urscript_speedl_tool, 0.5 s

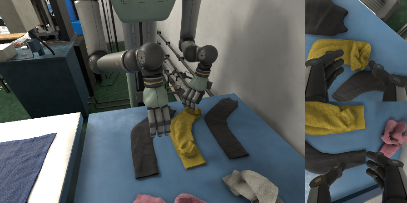R 9 398 362, 7 95 -31, 18 -32 -93, 46, tips 0 -32 145, 23 31 147, 0 31 147, -23 31 147. L 188 478 582, -13 98 -13, 71 18 68, 56, tips 0 38 145, 23 -36 146, 0 -36 147, -23 -36 146. Base. Camera 1378, -1 62 78, 100 2 0

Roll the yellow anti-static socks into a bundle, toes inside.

speedl(in_tool([-0.001, 0.000, 0.000, 0.00, 0.00, 0.00]), a=5) # right
rq_move(162) # right
set_thumb([0.000, 0.000, 0.000]) # right
set_index([0.000, 0.000, 0.000]) # right
set_middle([0.000, 0.000, 0.000]) # right
set_ring([0.000, 0.000, 0.000]) # right
speedl(in_tool([-0.001, 0.007, -0.014, 0.26, 0.02, -0.01]), a=5) # left
rq_move(142) # left
set_thumb([0.000, 0.000, 0.000]) # left
set_index([0.000, 0.000, 0.000]) # left
set_middle([0.000, 0.000, 0.000]) # left
set_ring([0.000, 0.000, 0.000]) # left
set_base([0.000, 0.000, 0.000])
